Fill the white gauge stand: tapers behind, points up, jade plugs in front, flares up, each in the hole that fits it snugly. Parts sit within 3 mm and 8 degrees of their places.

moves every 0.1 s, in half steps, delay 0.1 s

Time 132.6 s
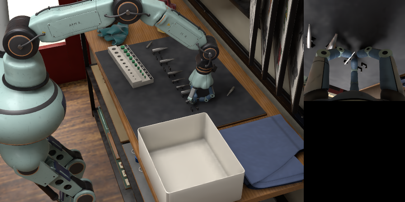C538 R537779606486599502537507407015t500484632i514508632m486508632e474667597

hold
Rt500505500i496498500m504498500
Rt500504500i496498500m504498500
Rt500502500i496498500m504498500
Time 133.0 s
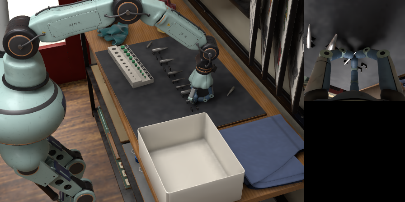C538 R536779606486599502537507407004t500490633i509505633m491505632e474667597

Rt500499500i496497500m504497500
Ri496497500m500499500
Rt500504497i496497497m503497497
Rt500511493i489494490m511494490
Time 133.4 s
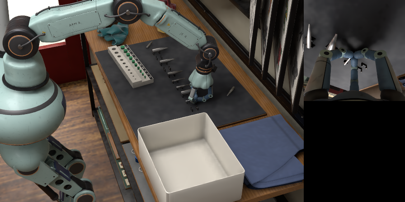C538 R536779606486599502537507407002t500489633i506503633m492504633e474667597

Rt500516488i483491482m518490483
Rt500517487i482489481m518489482
Rt500516488
hold
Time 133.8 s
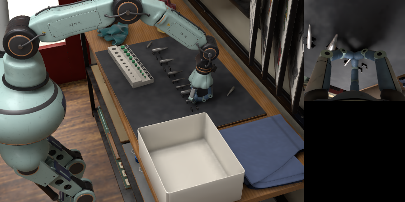C538 R536779606486599502537507407000t500492632i505504632m494506632e474667597

Rt500513490i485490484m515489485
Rt500510493i488492488m512491489
Rt500508495i491493491m509493492
Rt500505497i495495495m506495495
Rt500503498i498497497m502496497
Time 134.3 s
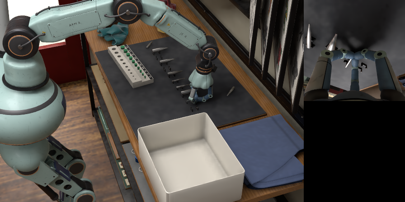C538 R536779606486599502537507407000t500492632i505504632m494506632e474667597

hold
Ri496497496m503496497
Rt500504497i495496495m504496496
Rt500505497m505495495
Ri494495495m506495495
Rt500506497i493495494
Rt500506496i493495493m507494494
Rt500507495i492494492m508493493
Ri491494492
Rt500508495i491493491m509493492
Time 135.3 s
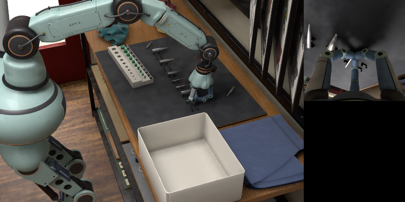C538 R536779606486599502537507407000t500492632i506505632m494506632e474667597

Ri490493491
R498498499t500509494i489493490m510492491
R496488501502502499500i489492490m511491490
R493476502507504496500t500510493i488492489
R483470508513506491500i487491488m512491489
R470474512516510486500t500511492i487491487m513490488
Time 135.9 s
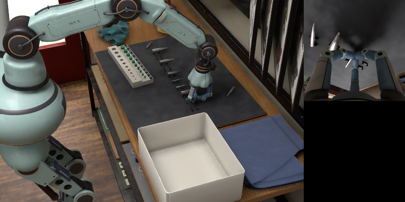C538 R535775606489599506535510407000t500492632i506505632m494506632e472660595

R460476518518514478500
R451476522516516473500i486490486m514490487
R448476523508518471500t500512491i485490485m514489486
R446478525500518469500
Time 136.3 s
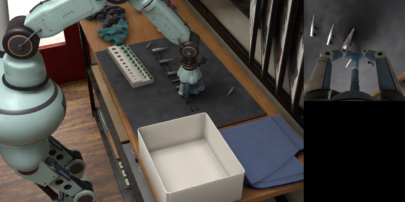C538 R526770611508598518527515405000t500492632i506505632m495506632e463641596

R444482524491520471500t500513490i484489484m515489484
R446484525487520472500
R449484527487520472500t500511492i487491487m512490488
R447486527488520470500t500508495i490493491m509492492
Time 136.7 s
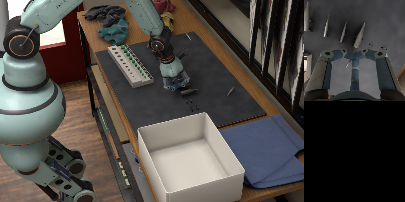C538 R515766616532594509515504401000t500492632i506505632m495506632e454629603

R448488525488518470500t500506497i493495494m506494495
R448490525488518468500t500503498i497497497m502496497
R450490524490518468500
R450490524490518468500t500503498m502496497
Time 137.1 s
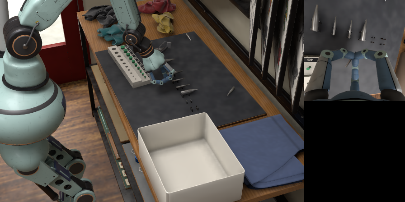C538 R503762622556583494499494400000t500492632i506505632m494506632e447627614

R452492524491518466500
R456494523492518467500i496497496m504496497
R459494522493516465500t500504498i495496496m504495496
R459494522494514463500t500505497i494496495m505495495
